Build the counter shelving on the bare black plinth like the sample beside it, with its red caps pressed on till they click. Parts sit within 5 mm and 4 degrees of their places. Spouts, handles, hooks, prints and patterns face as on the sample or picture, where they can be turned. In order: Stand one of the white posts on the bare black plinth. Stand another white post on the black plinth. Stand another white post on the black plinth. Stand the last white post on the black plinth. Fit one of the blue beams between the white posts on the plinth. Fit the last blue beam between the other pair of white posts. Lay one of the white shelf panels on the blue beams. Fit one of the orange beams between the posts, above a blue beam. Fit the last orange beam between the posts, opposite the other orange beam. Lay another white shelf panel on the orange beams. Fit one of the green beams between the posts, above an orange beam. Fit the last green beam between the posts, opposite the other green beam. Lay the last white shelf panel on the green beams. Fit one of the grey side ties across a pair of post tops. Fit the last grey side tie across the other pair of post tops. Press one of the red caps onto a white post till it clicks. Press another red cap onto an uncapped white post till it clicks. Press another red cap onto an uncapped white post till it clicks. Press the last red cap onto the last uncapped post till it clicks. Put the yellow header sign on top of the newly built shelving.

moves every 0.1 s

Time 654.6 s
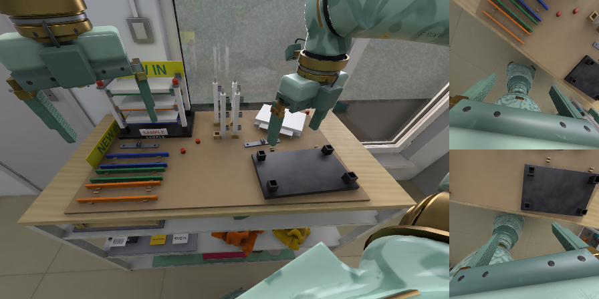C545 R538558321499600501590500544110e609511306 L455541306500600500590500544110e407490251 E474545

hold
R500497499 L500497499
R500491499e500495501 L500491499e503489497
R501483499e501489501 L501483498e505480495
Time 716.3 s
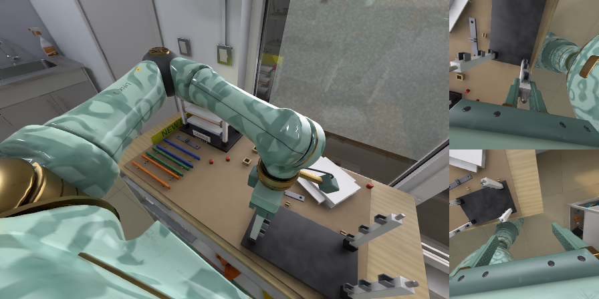C545 R602558249500600501583500444110e624516180 L524594295502600500450500413019e468532342 E534545

L500505500
L500505499
L500504499
L499503500
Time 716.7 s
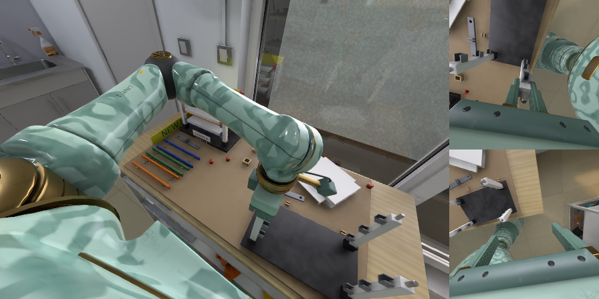C545 R602558249500600501583500444110e624516180 L524596295501600500450500413019e468534342 E534545

hold
L500500500
hold
hold
L500504499
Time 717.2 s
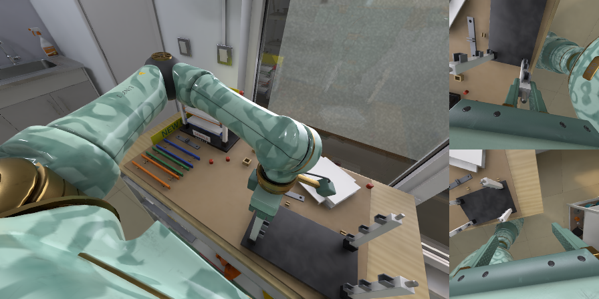C545 R602558249500600501583500444110e624516180 L524597295501600500450500413019e468534342 E534545

L499508499
L499510500
L500511500
L500509500
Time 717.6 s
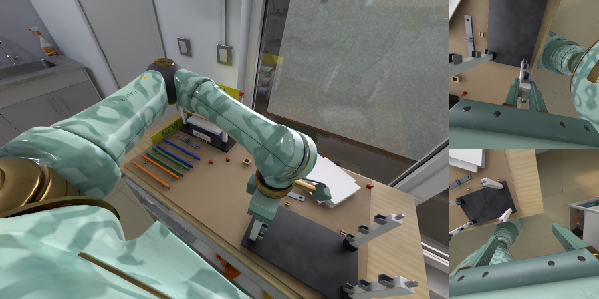C545 R602558249500600501583500444110e624516180 L524601295502600500450500413019e468538342 E534545

L499507500
L500506500
L500505499
hold
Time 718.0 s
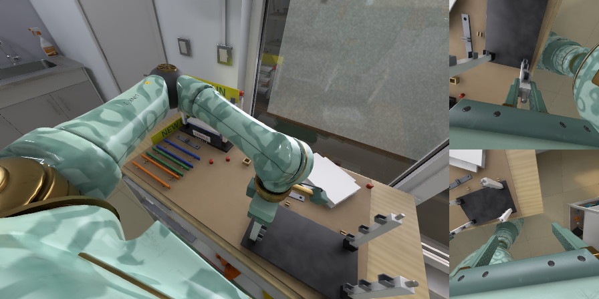C545 R602558249500600501583500444110e624516180 L524604295501600500450500413019e469540342 E534545

hold
hold
L499501500499499500520
hold
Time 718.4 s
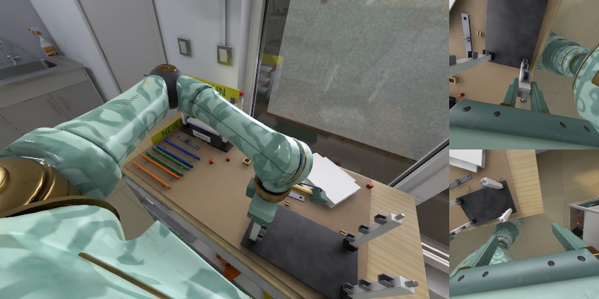C545 R602558249500600501583500444110e624516180 L524604295502600499451500413038e468540342 E534545

L500501500500500500500
hold
L500494499
L500486499
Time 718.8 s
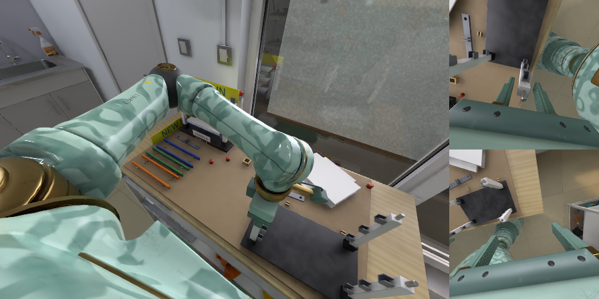C545 R602558249500600501583500444110e624516180 L524603295502600499451500413039e468539342 E534545

L499478500
L499473500
L498470501
L496469504
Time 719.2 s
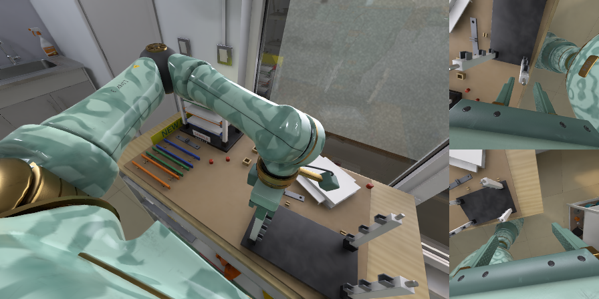C545 R602558249500600501583500444110e624516180 L524591296502600500451501413039e467530342 E534545

L488478514e478489503
L477493527
L469507535500501501500
L467516538
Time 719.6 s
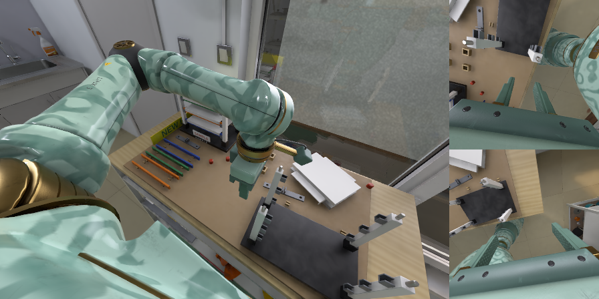C545 R602558249500600501583500444110e624516180 L513589308501600500450500413039e452529343 E534545

L467521537500501500477
L467523537
L467523538501501501500
L468522538501501501500
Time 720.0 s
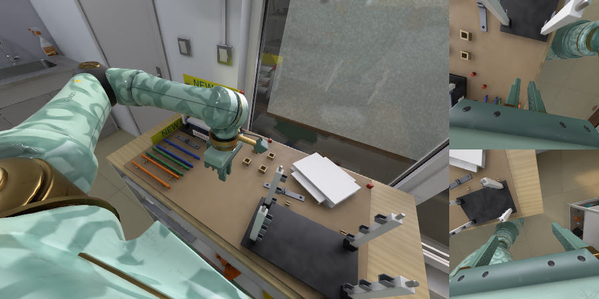C545 R602558249500600501583500444110e624516180 L499599325501600500449500414016e430538341 E534545

L468522538
L468522537501501500500
L468522537
L468521537
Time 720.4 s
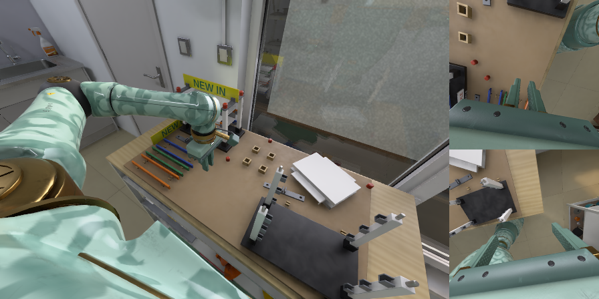C545 R602558249500600501583500444110e624516180 L484609341500600500448500415016e414543334 E534545

L468521538500501500500
L469521537
L469521537
L468521537501501500500
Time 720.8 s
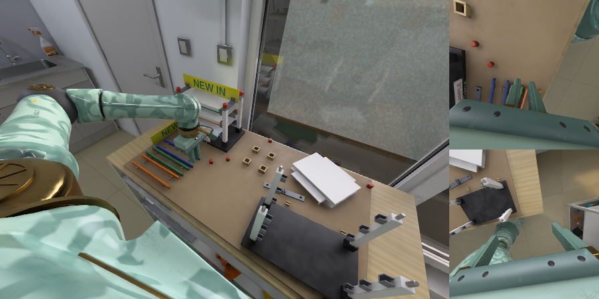C545 R602558249500600501583500444110e624516180 L470618357500600500447500415016e406546329 E534545

L468522537
L468522537
L469522537
L469522537501501500500
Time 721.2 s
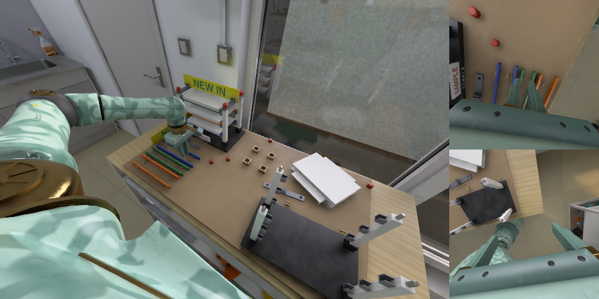C545 R602558249500600501583500444110e624516180 L455628374500600500446499416016e405548328 E534545

L471522535
L473523533
L478523528501501500500
L485520520
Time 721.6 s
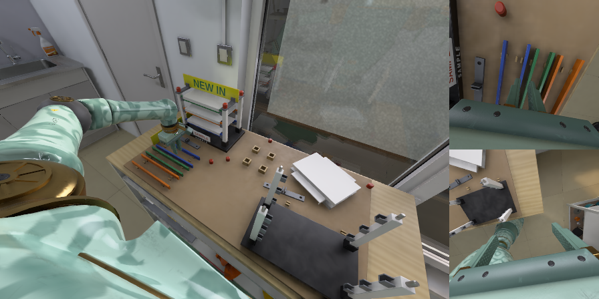C545 R602558249500600501583500444110e624516180 L443639387499600500444499417016e409552330 E534545

L492516511
L497512506
L499510503
L499509502
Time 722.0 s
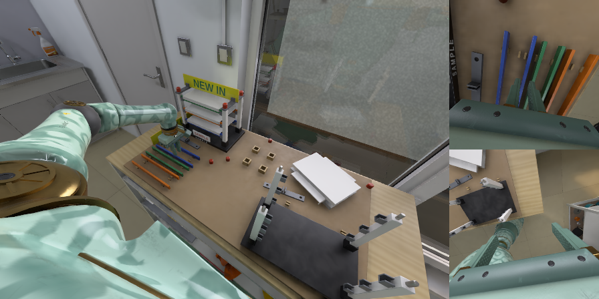C545 R602558249500600501583500444110e624516180 L442644389499600500444500417016e413556331 E534545

L499507501
Le503498503
hold
hold
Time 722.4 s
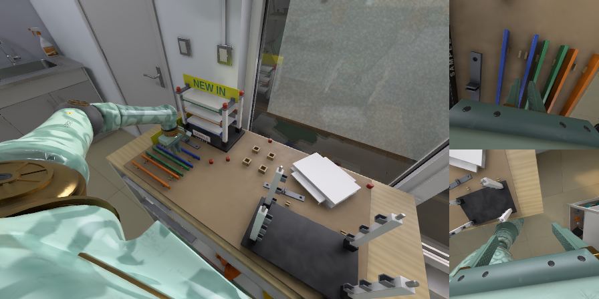C545 R602558249500600501583500444110e624516180 L441645389499600500444500417016e414556332 E534545

hold
hold
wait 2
L500507500
L500514500
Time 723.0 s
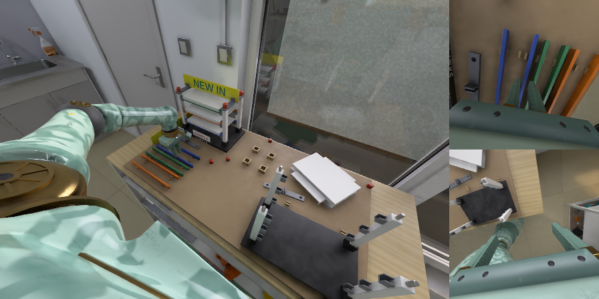C545 R602558249500600501583500444110e624516180 L441648389499600500444500417016e414556332 E534545

L500517500
L500516500
L500514500
L500511500
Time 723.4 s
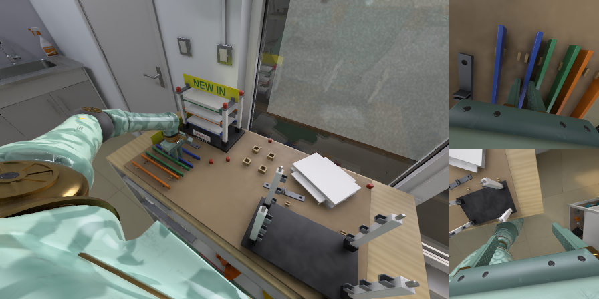C545 R602558249500600501583500444110e624516180 L441654389499600500444500417016e418561333 E534545

L500506499
hold
hold
L499499500500500500483
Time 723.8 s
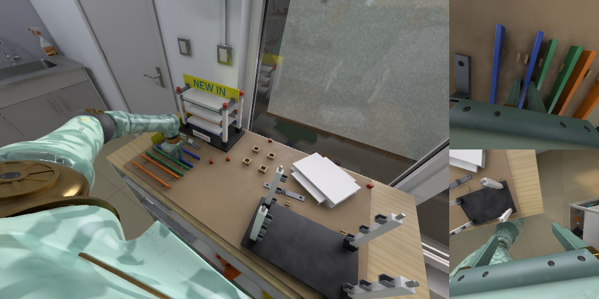C545 R602558249500600501583500444110e624516180 L441655389499600500444500417012e418561333 E534545

hold
hold
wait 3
L500491500
L501481499
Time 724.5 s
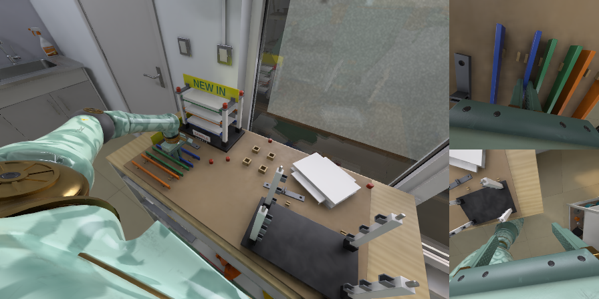C545 R602558249500600501583500444110e624516180 L441654389499600500444500417007e418561333 E534545

L504471495
L507465489
L514461480
L520460472499499500500
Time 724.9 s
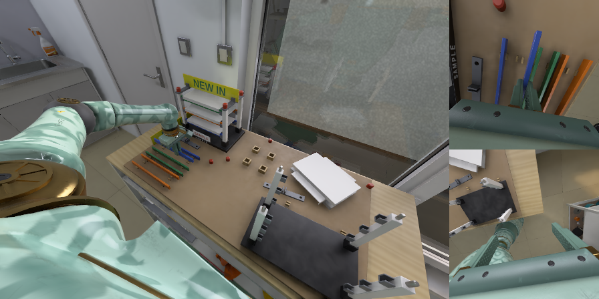C545 R602558249500600500583500444110e624516180 L445640385499600501444500417007e410553330 E534545

L524460467
L526462464
L526464464
L526465464499499500500
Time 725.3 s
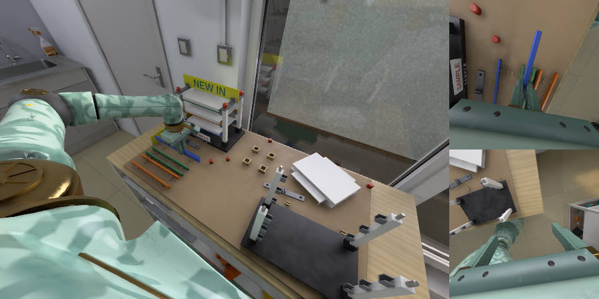C545 R602558249500600500583500444110e624516180 L456623371499600501445501416007e403546327 E534545

L527467464
L529469464
L533471463
L536475463e516495512
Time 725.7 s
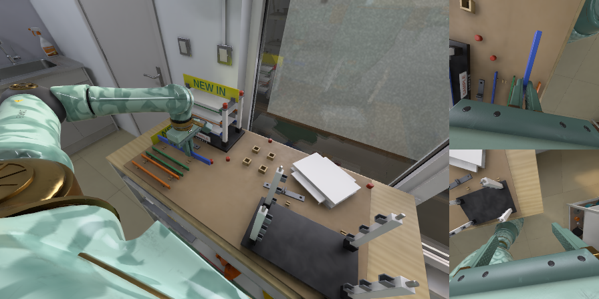C545 R602558249500600500583500444110e624516180 L469609355500600501446501416007e403544327 E534545

L538479464499499500500e523495516
L541483464e529495519
L543489464e534498520
L544493466
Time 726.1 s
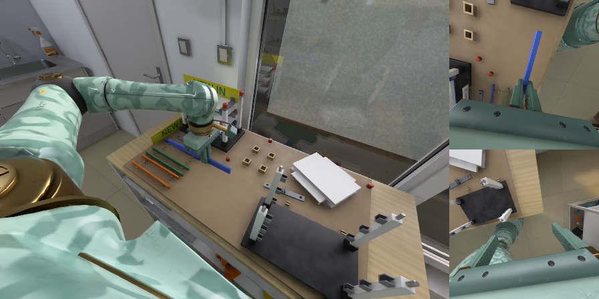C545 R602558249500600500583500444110e624516180 L487602340500600501447501415007e415542335 E534545

L545496467
L546498468500499500500
L547500470
L548502471
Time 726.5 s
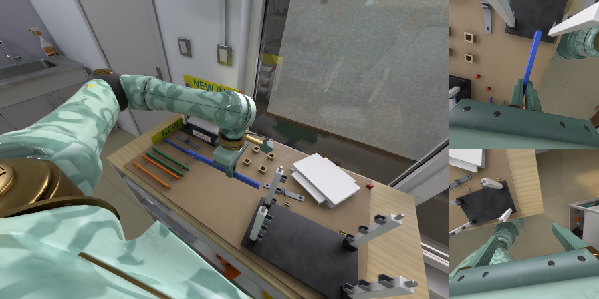C545 R602559249500600500583500444110e624516180 L508602326500600500448500414007e438542342 E534545

L548504472
L549506473500499499500
L550508476
L550511478
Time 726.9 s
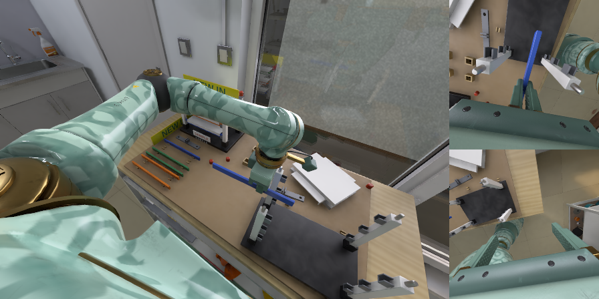C545 R602559249500600501583500444110e624516180 L529605314500600500449500414007e463543343 E534545

L550513481
L551515483
L551518485500499499500
L551520487
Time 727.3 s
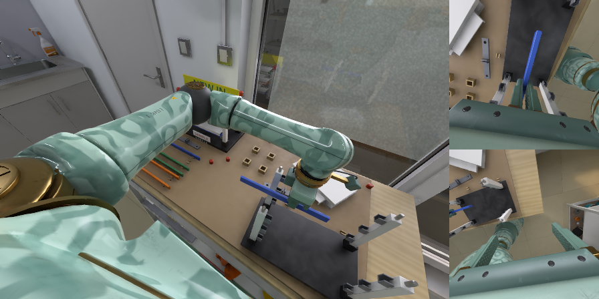C545 R602559249500600501583500444110e624516180 L551612306500600500450499414007e486548335 E534545

L549521489
L546521489
L537520491
L527519494
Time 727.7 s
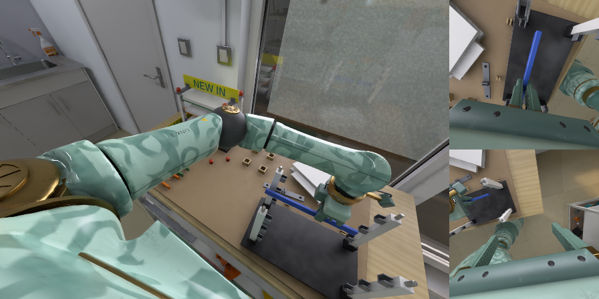C545 R602559249500600501583500444110e624516180 L570621301499600500450499413007e502555322 E534545

L516518497
L508516499500499499500
L505513501
L503511501
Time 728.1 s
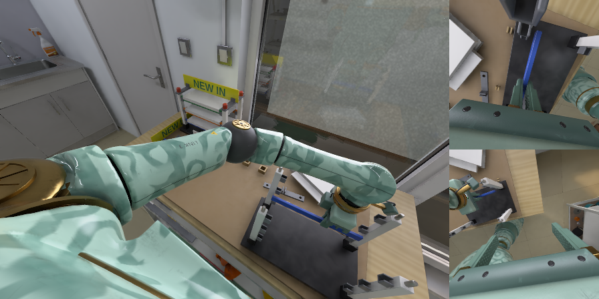C545 R602559249500600501583500444110e624516180 L576628300500600500451500413007e506559317 E534545

L502509499
L500507500
L499504501
hold
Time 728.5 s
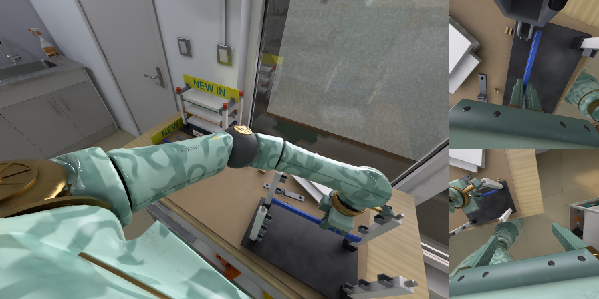C545 R602559249500600501583500444110e624516180 L576631300500600500451500413007e507561315 E534545

hold
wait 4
L500500500
L500501501500499500500
L501501503500497500500
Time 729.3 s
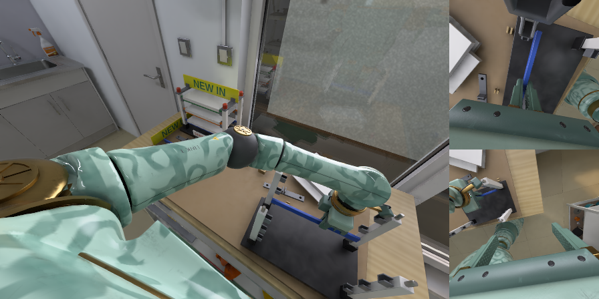C545 R602559249500600501583500444110e624516180 L576632300500600500452500412007e507562315 E534545

L502500505500496500500
L504500504500497500500
L505500503500498500500
L504501502500500500500
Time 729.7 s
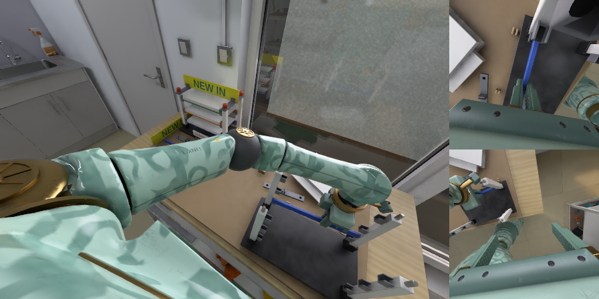C545 R602559249500600501583500444110e624516180 L578632302500600499455499411007e508562314 E534545

L502501502501502500500
L501501503501503500500
L501502503500504500500
L500503502
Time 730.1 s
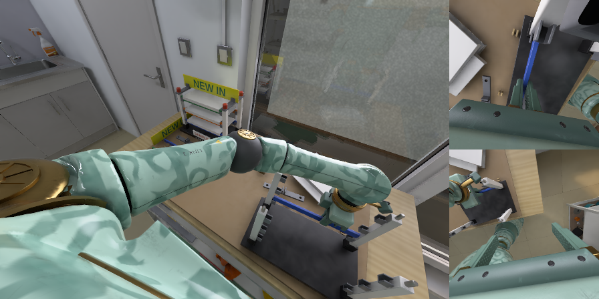C545 R602559249500600501583500444110e624516180 L579633303500600500451500413007e509562313 E534545

L500503502500502500500
L500504501
L499504500
L499505500
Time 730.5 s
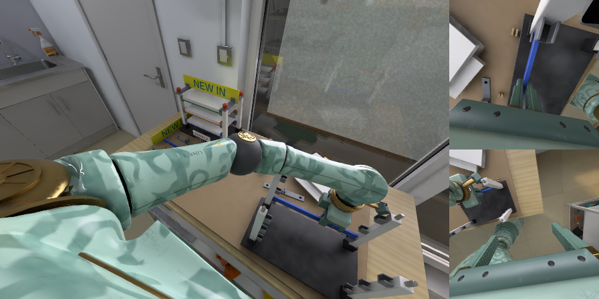C545 R602559249500600501583500444110e624516180 L579635304500600500450500413007e509563312 E534545

L500505500
hold
hold
hold
L499502500
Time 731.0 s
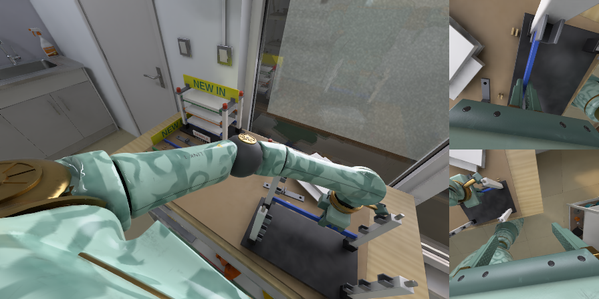C545 R602559249500600501583500444110e624516180 L579637304500600500450500413007e509564311 E534545

L499505500
L499506499
L500505499
L500503500
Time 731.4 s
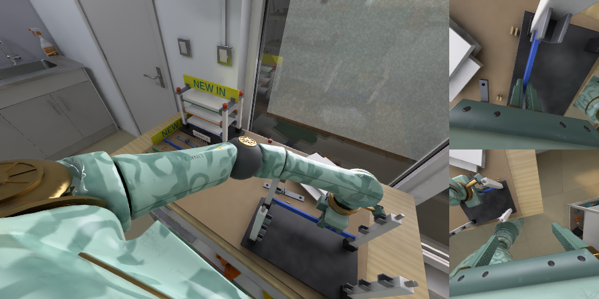C545 R602559249500600501583500444110e624516180 L579639304500600500450500413007e509565310 E534545

hold
hold
L499500500500500500517
hold
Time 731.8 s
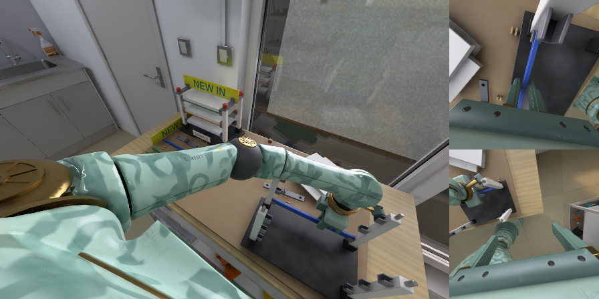C545 R602559249500600501583500444110e624516180 L579639304500600500450500413024e509566311 E534545

hold
hold
L500498500
L500491500
L499482500
